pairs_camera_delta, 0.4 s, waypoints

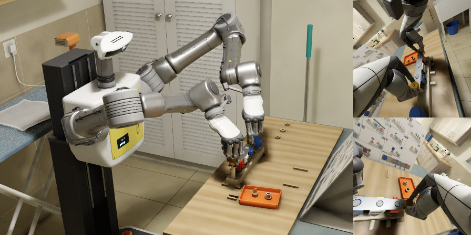R 182 136 1704, 8 92 39, 55 28 -78, 10, tips 15 31 134, 17 67 135, 7 48 68, -11 47 60. L 254 73 1829, 6 92 38, -4 -38 92, 9, tips 16 -33 134, 16 -67 136, 7 -48 68, -12 -47 60. Base. Camera 954, -6 -91 -42

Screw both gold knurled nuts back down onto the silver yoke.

R: position x=-1 y=+0 z=+1 rotation rx=+0.1 ry=+5.5 rz=+2.9 grip=-10 thumb thumb_x=+1 thumb_y=+14 thumb_z=-3 index index_x=+2 index_y=-12 index_z=-4 middle middle_x=+0 middle_y=+0 middle_z=+0 ring ring_x=+0 ring_y=+0 ring_z=+0 | L: position x=+0 y=+0 z=+0 rotation rx=+0.6 ry=+5.2 rz=+2.9 grip=-9 thumb thumb_x=+1 thumb_y=-13 thumb_z=-4 index index_x=+2 index_y=+14 index_z=-4 middle middle_x=+0 middle_y=+0 middle_z=+0 ring ring_x=+0 ring_y=+0 ring_z=+0 | base forward=+0 left=+0 turn_left=+0.0
